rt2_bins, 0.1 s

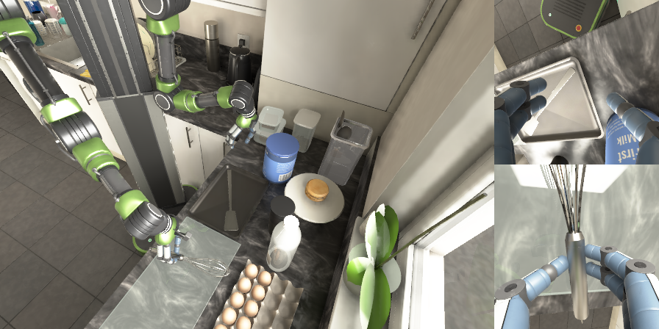R 606 85 47, 28 -2 -96, 80 -54 25, 16, tips 0 -17 145, 12 16 146, -12 16 146. L 249 413 152, 4 -28 -96, -31 91 -28, 70, tips 0 44 146, 12 -42 147, -12 -43 147. Camera 985 186 873, -63 23 -75, 30 95 4

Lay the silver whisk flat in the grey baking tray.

0 128 128 134 128 128 128 253 128 128 128 128 128 128 128 128 128 128 128 128 128 128 128 114 128 128 128 128 128 128 128 128 128
